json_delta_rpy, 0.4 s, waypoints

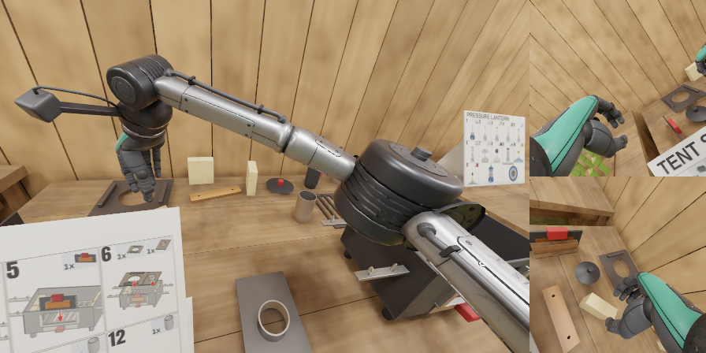R 650 94 170, -12 -8 -99, 85 51 -14, 41, tips 15 19 124, 22 75 126, 4 75 125, -13 75 122, -27 77 109. L 479 436 322, 48 -1 -88, -88 0 -48, 20, tips 15 -30 124, 24 -64 125, 6 -65 125, -10 -41 66, -21 -39 60. Base. Head -17 6. Camera 286 -27 414, 82 -30 -50, -27 -95 13

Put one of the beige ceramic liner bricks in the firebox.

{"right": {"position": {"x": -2.8, "y": 13.5, "z": -22.7}, "rotation": {"roll": -1.0, "pitch": 1.8, "yaw": 0.1}, "thumb": {"thumb_x": 0.0, "thumb_y": 0.1, "thumb_z": 0.0}, "index": {"index_x": 0.1, "index_y": 0.4, "index_z": -0.1}, "middle": {"middle_x": 0.1, "middle_y": 0.4, "middle_z": 0.0}}, "left": {"position": {"x": 0.0, "y": -0.1, "z": 0.0}, "grip": 0.21, "thumb": {"thumb_x": 0.1, "thumb_y": 0.0, "thumb_z": 0.0}, "index": {"index_x": 0.1, "index_y": -0.2, "index_z": -0.3}, "middle": {"middle_x": 0.0, "middle_y": 0.4, "middle_z": 0.0}, "ring": {"ring_x": 0.0, "ring_y": -0.1, "ring_z": 0.0}, "little": {"little_x": 0.2, "little_y": 0.1, "little_z": 0.0}}, "base": {"forward": 0.2, "left": 0.1, "turn_left": 0.0}}
